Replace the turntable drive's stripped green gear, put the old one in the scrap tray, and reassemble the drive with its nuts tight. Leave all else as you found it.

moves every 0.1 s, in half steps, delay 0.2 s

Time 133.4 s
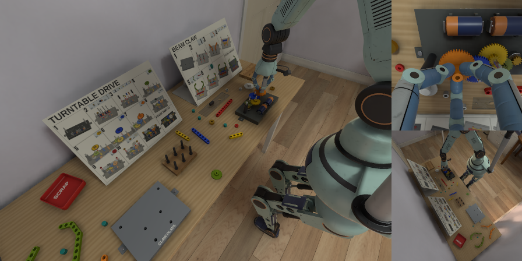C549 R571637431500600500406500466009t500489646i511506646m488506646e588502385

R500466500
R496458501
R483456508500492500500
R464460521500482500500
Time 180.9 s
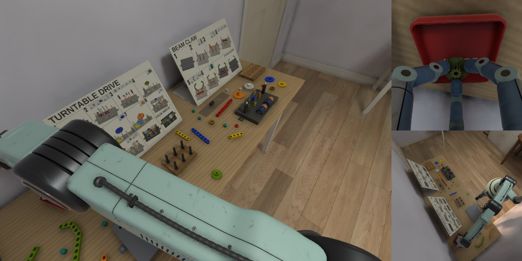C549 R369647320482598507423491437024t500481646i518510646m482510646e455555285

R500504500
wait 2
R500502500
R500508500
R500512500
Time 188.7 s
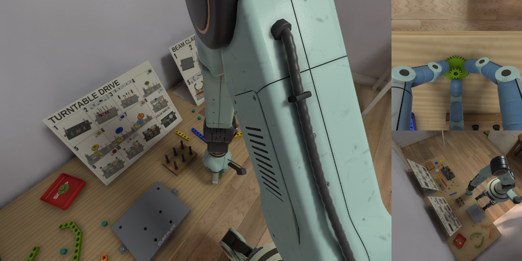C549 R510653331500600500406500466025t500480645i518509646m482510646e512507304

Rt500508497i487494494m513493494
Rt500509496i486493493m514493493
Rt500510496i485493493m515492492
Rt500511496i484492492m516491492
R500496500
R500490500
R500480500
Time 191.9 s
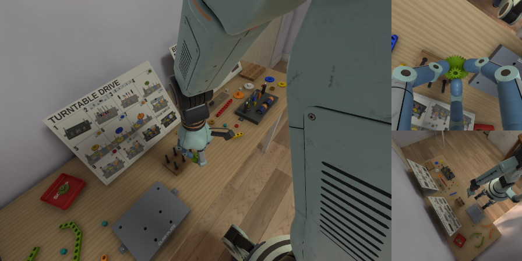C549 R496618330500600500436500423024t500480646i519509646m483509646e521490279

B500476501
B500474501
B499472501
B499471501
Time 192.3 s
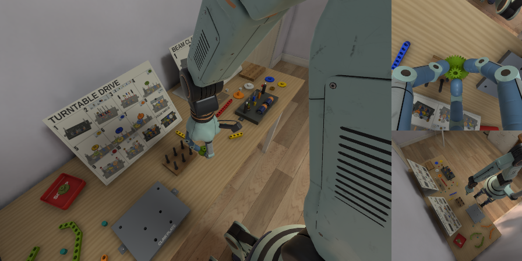C549 R502618337500600500436500423024t500480646i519509646m483509646e528490287

B499468502
B500467502
B500466501
B499464501
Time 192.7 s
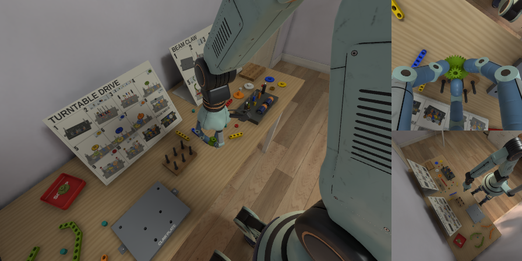C549 R510618347500600500436500423024t500480646i519509646m483509646e537490297

B499462501
B499462502
B499461502
B499461501
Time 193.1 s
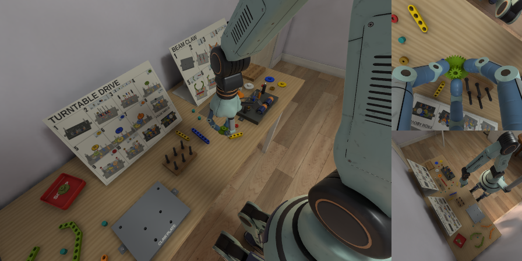C549 R521618358500600500437500423024t500480646i519509646m483509646e547490309

B500461501
B500460502
B499460502
B499460501
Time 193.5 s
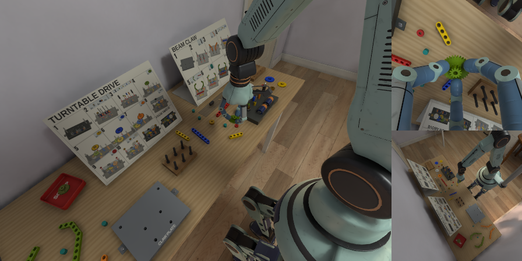C549 R531618371500600500437500422024t500480646i519509646m483509646e558490322

B499461501
B499462502
B499463502
B500463501
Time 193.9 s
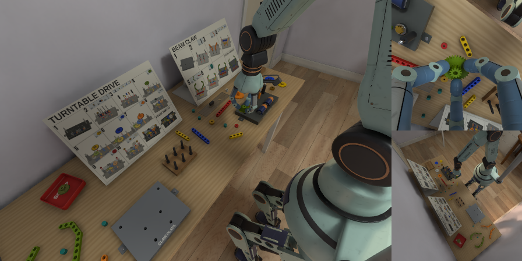C549 R542618384500600500437500422024t500480646i519509646m483509646e569490335

B500464501
B499466501
B499467501
B499470501
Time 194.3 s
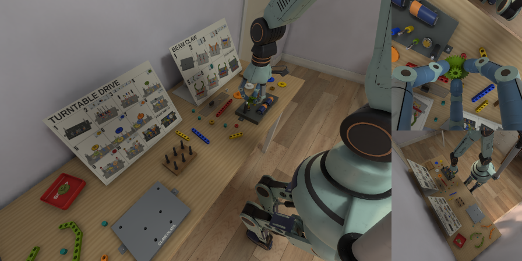C549 R552618396500600500438500422024t500480646i519509646m483509646e579490347

B500471501
B500473501
B499476501
B499477501
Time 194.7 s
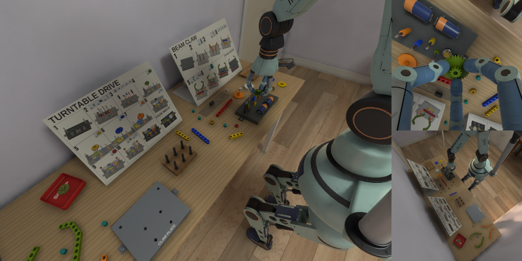C549 R560618406500600500438500422024t500480646i519509646m483509646e587490357

B500480501
B500483501
B500485501
B500487500
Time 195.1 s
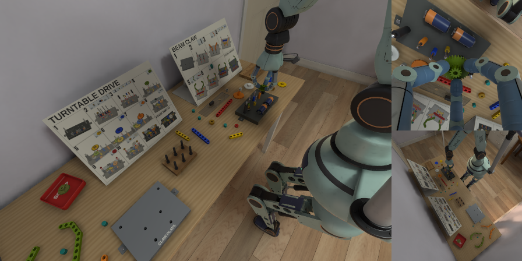C549 R566618414500600500438500421024t500480646i519509646m483509646e593490364

B500490500
B500493500
B500496501
hold
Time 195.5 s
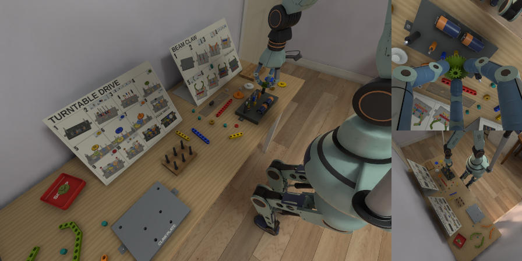C549 R569618418500600500438500421024t500480646i519509646m483509646e596490367

hold
R498500499500498500500
R487500499500490500500
R473500498500480500500
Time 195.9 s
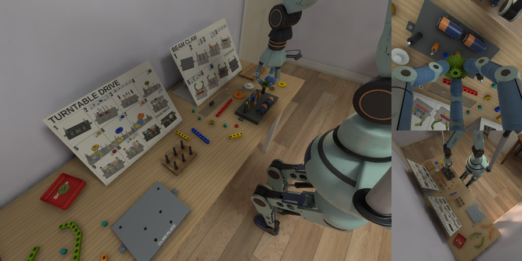C549 R570618418500600500438500421024t500480646i519509646m483509646e596490367

R452504497500466500500
R435510495500454500500
R437520495500452500500
R454524497500460500500
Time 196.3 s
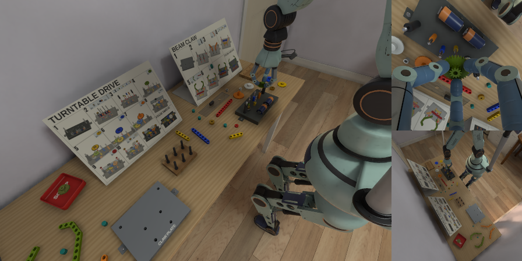C549 R560619417500600500460500408024t500480646i519509646m483509646e592492370

R475524498500472500500
R489518499500484502500
R496510501500492502500
R500504500
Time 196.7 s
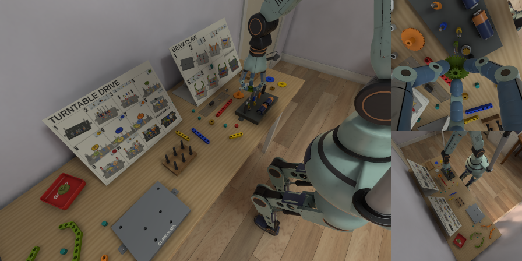C549 R553624417500600500481500402024t500480646i519509646m483509646e588495373

hold
hold
R504508501
R508518500
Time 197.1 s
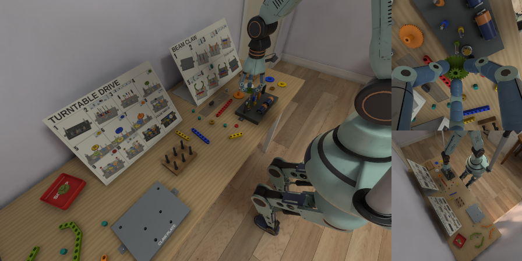C549 R553625417500600500482500402024t500480646i519509646m483509646e587495373

R511528501
R511530501
R506524501
R502516501
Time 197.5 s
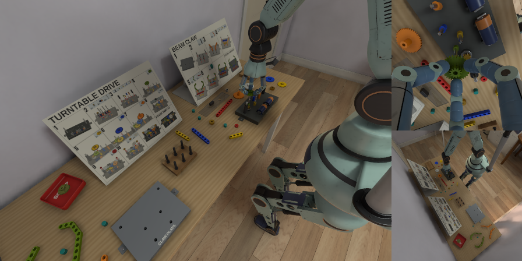C549 R555630417500600500482500402024t500480646i519509646m483509646e586497376

R500510500
R500508500
R500506500
R500506500
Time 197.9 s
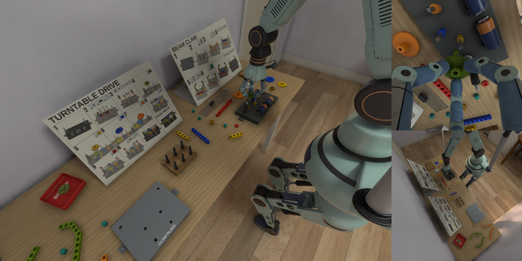C549 R555633417500600500482500402024t500480646i519509646m483509646e584498378

R500506500
R500504500
hold
hold
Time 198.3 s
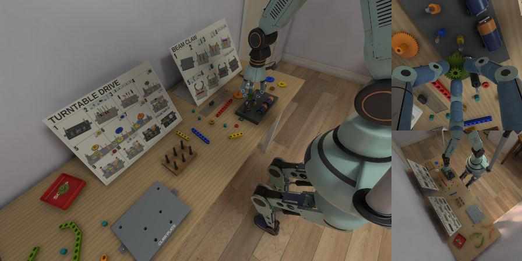C549 R555634417500600500482500402024t500480646i519509646m483509646e584498379

R500512500
R500526500
R500538500
R500542500
R502534500
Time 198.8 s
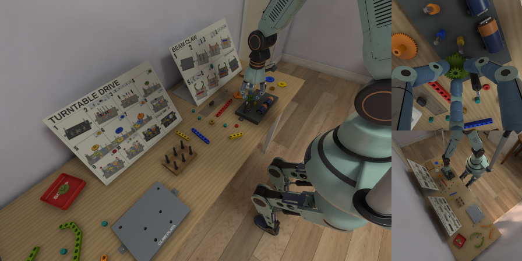C549 R555639417500600500482500402024t500480646i519509646m483509646e581501382

R502522500
R500510500
hold
hold
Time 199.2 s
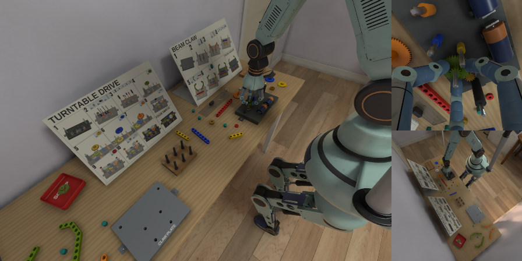C549 R555644417500600500482500402024t500480646i519509646m483509646e579504385

hold
R500500500500502500500m515492491
R500500500500504500500t500506497i489496495m510495495
R500500500500500500500t500498499i499501499m500500498
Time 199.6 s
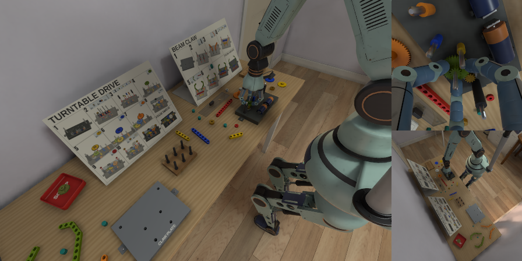C549 R555644417500600500482500402024t500480646i519509646m483509646e579504385

Rt500493500i505505500m494504500
R500500500500500500500t500492501i506505501m493505501
R500498500500502500500
R500492500500500500500t500498501i502502501m497502501
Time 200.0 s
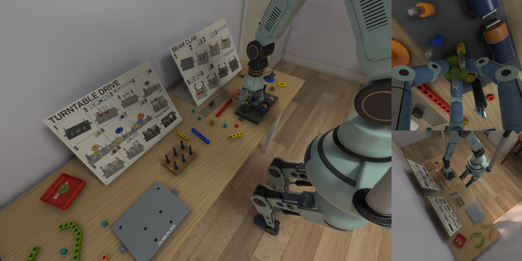C549 R555644417500600500482500402030t500476646i520511646m481511646e579504385

R500482500500498500500
R500468500
R500454500500498500500
R500444500
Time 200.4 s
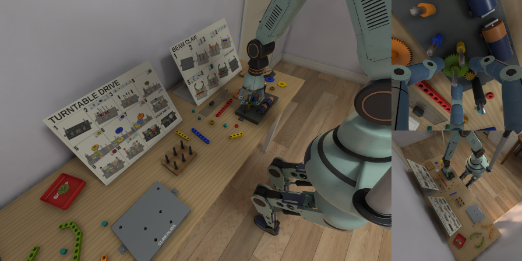C549 R555641417500600500482500402039t500472647i524514647m476514647e581502382

R505442505500502500500
R533452525500510500500
R561462549498516499500
R585478568498520499500
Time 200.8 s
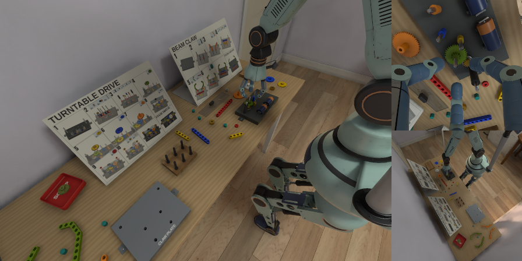C549 R557630418500600501481500402039t500472647i524514647m476514647e587496376

R595492577500524500500
R600500580502524500500
R600502580501524498500
R600500580501524498500
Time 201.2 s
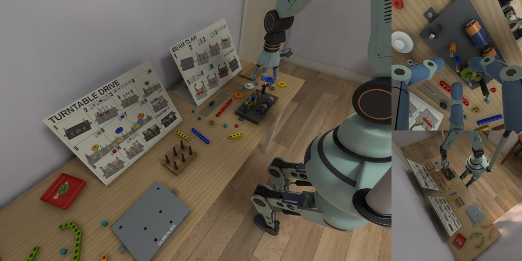C549 R575625433499600499465499406039t500472647i524514647m476514647e594496382

R600502580501524498500
R600510578501524498500
R595520576501524498500
R572544558500522498500
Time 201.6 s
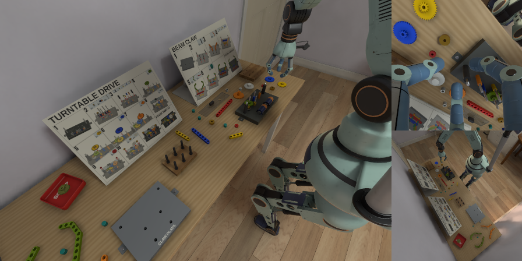C549 R599626452500600500447499415039t500472647i524514647m476514647e601500393

R549568539502520500500
R526572520502516500500
R510562508501512498500
R500546502501508498500
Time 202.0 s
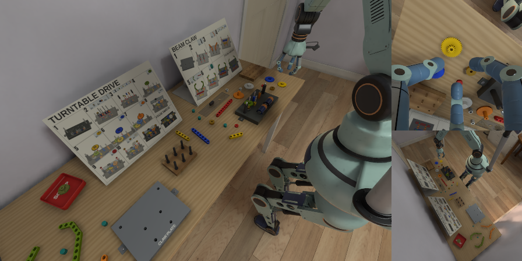C549 R611636461499600499436499423039t500472647i524514647m476514647e606510405

R498528500502504500500
R500514500
hold
hold
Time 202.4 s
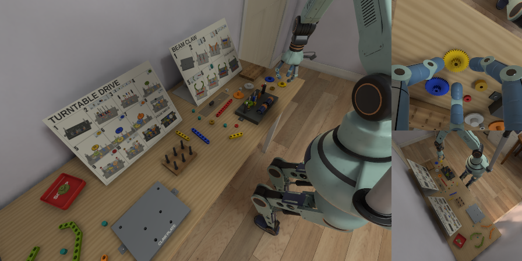C549 R611645462500600500432500426039t500472647i524514647m476514647e605513409

hold
R496502501
R492504502
R493512504
R497520503
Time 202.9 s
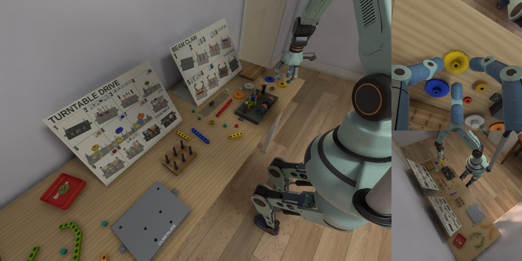C549 R611645462500600500432500426039t500472647i524514647m476514647e605514409

R499528502
R500530500
R500524500
R500516500
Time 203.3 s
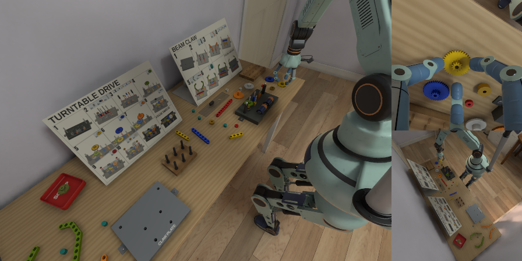C549 R610650462500600500433500426039t500472647i524514647m476514647e605517412

hold
hold
hold
Rt500506500i495497500m505497500
